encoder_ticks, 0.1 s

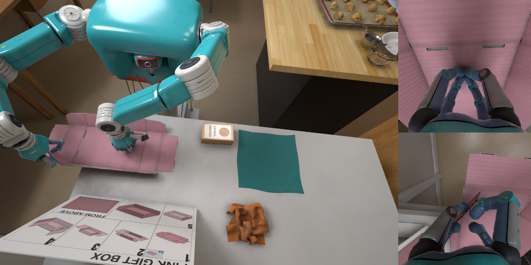R joints 82 54 -61 85 88 -96 -95, 549 -254 815, 0 0 -100, -79 61 0, 8, tips 0 -1 124, 19 0 91, 0 20 91, -19 0 91. L joints 116 22 -104 84 -65 64 121, 456 -14 775, 1 0 -100, 71 71 0, 3, tips 0 9 123, 9 0 123, 0 -8 123, -8 0 123. Torso joints 273. Base. Camera 726 267 1488, -47 -1 -88, -13 99 5
2980,2663,1357,3011,3046,953,964,8,0,-1,124,19,0,91,0,20,91,-19,0,91,3371,2302,863,3006,1306,2773,3422,3,0,9,123,9,0,123,0,-8,123,-8,0,123,273,0,0,2048

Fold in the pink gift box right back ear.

2979,2664,1364,3035,3052,947,1077,6,0,1,123,19,0,92,0,19,91,-19,0,92,3357,2293,852,3003,1298,2763,3423,6,0,8,123,9,0,124,0,-11,125,-11,0,124,272,0,0,2048
